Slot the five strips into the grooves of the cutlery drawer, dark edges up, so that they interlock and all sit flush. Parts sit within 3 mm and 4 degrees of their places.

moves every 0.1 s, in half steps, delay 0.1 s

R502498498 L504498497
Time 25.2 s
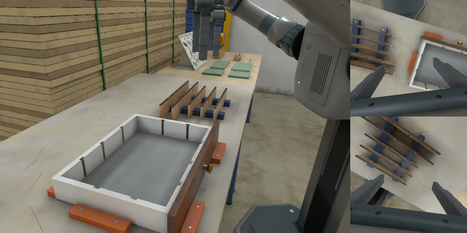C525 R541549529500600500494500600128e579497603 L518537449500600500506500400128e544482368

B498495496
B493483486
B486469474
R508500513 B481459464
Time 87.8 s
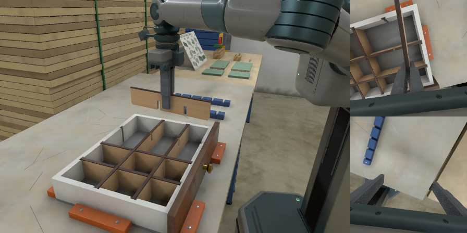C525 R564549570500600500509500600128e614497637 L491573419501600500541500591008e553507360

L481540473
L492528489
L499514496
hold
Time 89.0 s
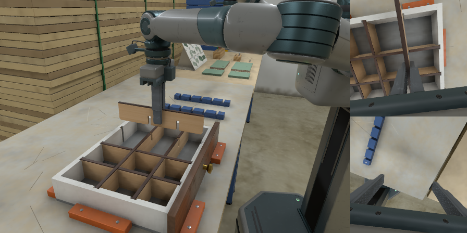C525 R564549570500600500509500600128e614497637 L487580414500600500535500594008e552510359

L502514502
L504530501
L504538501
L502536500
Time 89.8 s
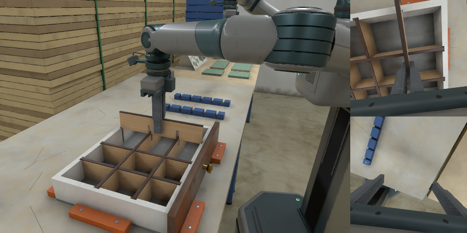C525 R564549570500600500509500600128e613497637 L487589415500600500535500594008e552514359

L502532500
L502536500
L500534502
L502534502e495512505
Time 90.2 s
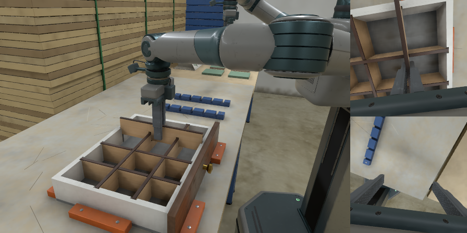C525 R564549570500600500509500600128e613497637 L487594414500600500535500594008e551516359

L502534502
L502532502
L502526502
L502520502
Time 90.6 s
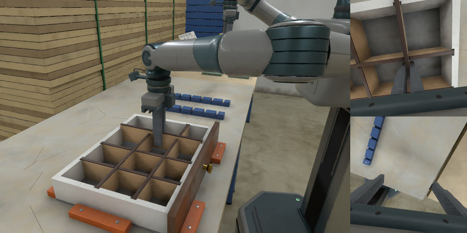C525 R564549569500600500509500600128e614498637 L487600414500600500535500594008e551518359

hold
hold
hold
L502498500500500500500
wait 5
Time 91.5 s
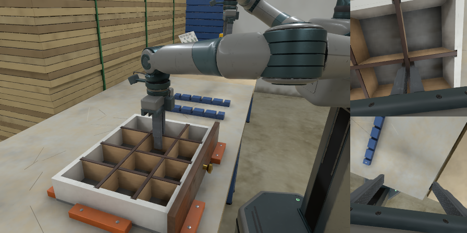C525 R564549570500600500509500600128e614498637 L487602414501600499535500594008e550520360

hold
hold
L502498500500500500522
hold
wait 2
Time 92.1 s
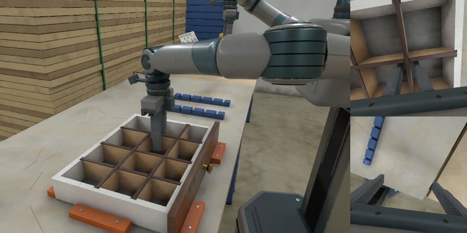C525 R564549570500600500509500600128e614498637 L487602414501600499535500594030e550520360

hold
L502486500500500502500
L502466502
L502430502
L502396500
L504376499
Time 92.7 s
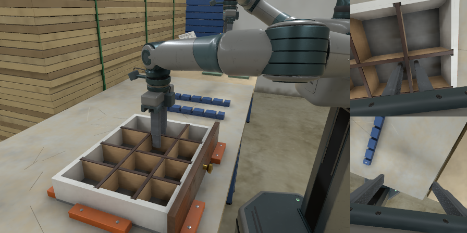C525 R564549570500600500509500600128e614498637 L487597415500600500535500594030e551518359

L504374499
L504388499
L502410500e502458514
L502434500e502466512
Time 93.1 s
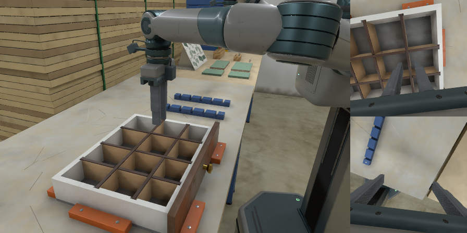C525 R564549570500600500509500600128e614498637 L487578415500600500535500594030e553509359

L502456500
L502476500
hold
hold
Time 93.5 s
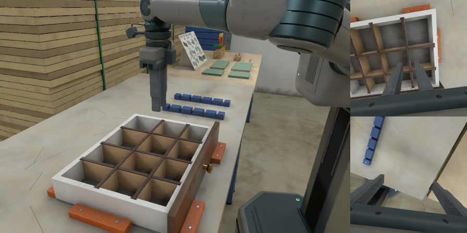C525 R564549570500600500509500600128e613498637 L487569415500600500535500594030e553505361

hold
hold
hold
hold
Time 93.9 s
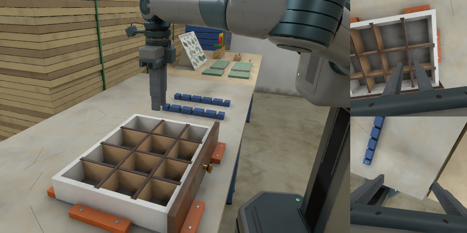C525 R564549570500600500509500600128e613498637 L487569415500600500535500594030e553505361

hold
hold
hold
hold
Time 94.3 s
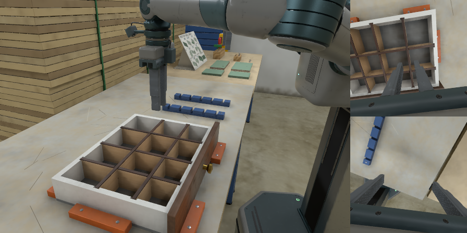C525 R564549570500600500509500600128e614498637 L487569415500600500535500594030e553505361

done
